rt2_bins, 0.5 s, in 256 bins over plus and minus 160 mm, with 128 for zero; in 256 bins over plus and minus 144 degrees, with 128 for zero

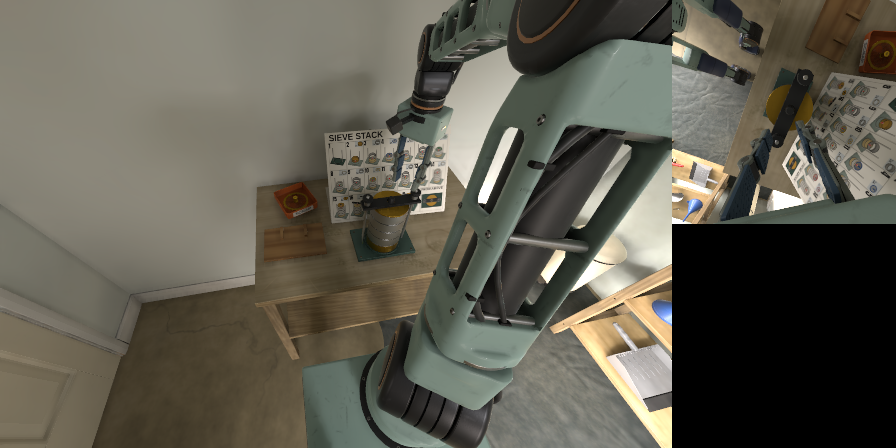R 463 -144 274, 0 0 -100, 78 62 0, 43. Base. Head -10 50. Camera -4 122 692, 63 -11 -77, -17 -98 0

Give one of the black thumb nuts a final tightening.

0 128 151 129 128 128 180 175 128 128 128 128 128
